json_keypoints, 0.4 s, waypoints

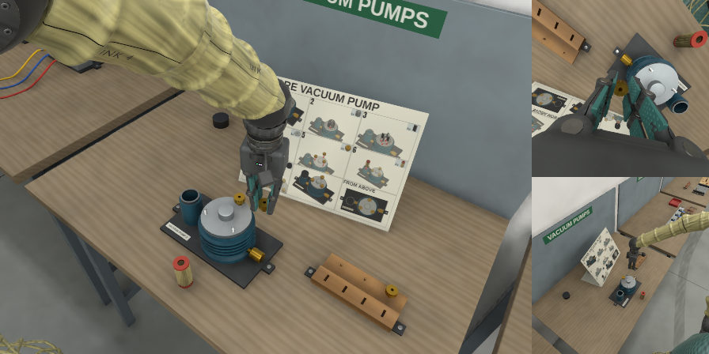R 666 -425 1069, 0 -1 -100, -37 93 -1, 21. Base. Camera 237 -739 1653, 58 42 -70, 60 -80 2
{"arm": {"points": [666.5, -422.9, 1189.3, 673.8, -443.5, 1069.6, 658.7, -405.7, 1069.1]}, "base": [0.0, 0.0, 0.000]}

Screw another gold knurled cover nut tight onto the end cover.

{"arm": {"points": [637.1, -328.8, 1184.4, 640.9, -338.7, 1064.5, 631.2, -321.2, 1064.4]}, "base": [0.1, 0.0, 0.001]}
